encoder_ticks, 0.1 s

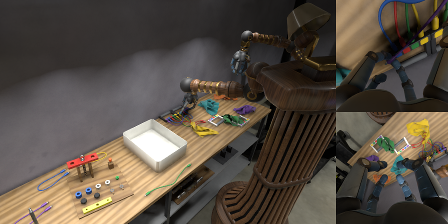R joints 22 105 -76 108 108 -98 54, 546 47 486, 0 0 -100, 81 58 0, 44, tips 0 -32 178, 31 0 179, 0 31 178, -32 0 179. L joints 45 80 -111 83 67 -67 -1, 787 346 48, 18 15 -97, -67 75 -1, 163, tips 0 148 155, 15 0 178, 0 -34 132, -14 0 178. Torso joints 398. Base. Camera -899 1093 1170, 80 -26 -54, -28 -96 5
2294,3242,1181,3276,3279,934,2660,44,0,-32,178,31,0,179,0,31,178,-32,0,179,2561,2956,790,2994,2805,1284,2038,163,0,148,155,15,0,178,0,-34,132,-14,0,178,398,0,0,2048

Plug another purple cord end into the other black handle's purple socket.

2294,3242,1181,3275,3279,934,2660,44,0,-32,178,31,0,179,0,31,178,-32,0,179,2561,2957,790,2995,2804,1284,2038,163,0,148,155,7,0,174,0,-34,132,-6,0,174,398,0,0,2048
